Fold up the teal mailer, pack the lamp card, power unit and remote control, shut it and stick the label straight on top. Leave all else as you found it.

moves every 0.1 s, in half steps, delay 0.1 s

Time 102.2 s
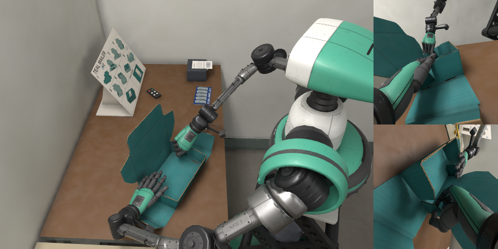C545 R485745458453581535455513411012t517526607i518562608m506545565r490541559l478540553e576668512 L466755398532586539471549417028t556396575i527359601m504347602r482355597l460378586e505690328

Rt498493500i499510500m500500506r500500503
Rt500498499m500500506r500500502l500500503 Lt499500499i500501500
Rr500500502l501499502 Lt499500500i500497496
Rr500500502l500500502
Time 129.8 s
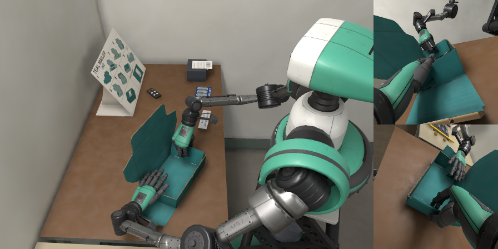C545 R495743452507599511449513415016t516526624i523557625m506558625r490541561l479539555e580701490 L466755401528587540469548418028t555396574i526359601m504347602r482355598l460376584e505690329

Li500501500l499506507
Rt502522493i499491497m500493497r500500499 Li501497496l499506506
R492504497 Ll499506506
Rt502524492m499492497
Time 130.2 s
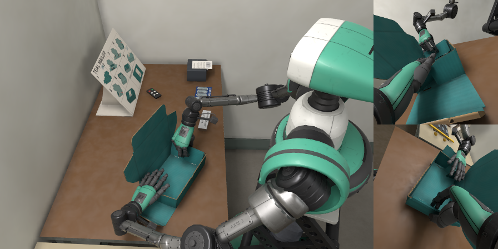C545 R495743452507599511449513415016t516526624i524556625m506558624r490541560l478540555e580701490 L466756401528587540469547418028t556396574i526360601m504347602r482355598l460378586e505690329

Rt502525492i498491497r500501499l501500499
Rt502527491i498490496 Ll499505505
Rt502528490m500492496 Li500501500
R493504501493500504500 Li500497496l499504504
